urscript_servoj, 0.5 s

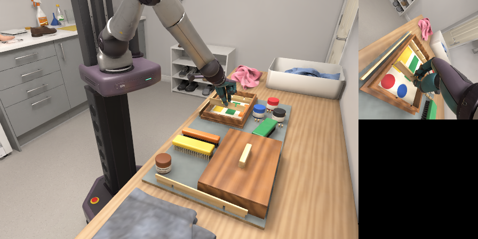R joints 1 55 45 113 -126 -6 30, 364 359 885, 26 19 -95, -42 91 6, 0, tips 15 39 124, 24 54 125, 7 54 125, -10 43 56, -22 42 51. Torso joints 730. Base. Camera 963 -409 1359, -66 55 -51, 64 77 0
servoj([0.0208, 0.9663, 0.7885, 1.9753, -2.2040, -0.1132, 0.5169])
rq_move(255)
set_thumb([0.015, 0.039, 0.124])
set_index([0.024, 0.054, 0.125])
set_middle([0.007, 0.054, 0.125])
set_ring([-0.010, 0.043, 0.056])
set_little([-0.022, 0.042, 0.051])
set_torso([0.730])
set_base([0.000, 0.000, 0.0000])

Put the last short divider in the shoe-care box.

servoj([0.0293, 1.0081, 0.7978, 1.9674, -2.2090, -0.0892, 0.4916])
set_thumb([0.017, 0.051, 0.119])
set_index([0.022, 0.047, 0.123])
set_middle([0.006, 0.047, 0.122])
set_ring([-0.010, 0.042, 0.056])
set_base([0.000, 0.000, -0.0001])
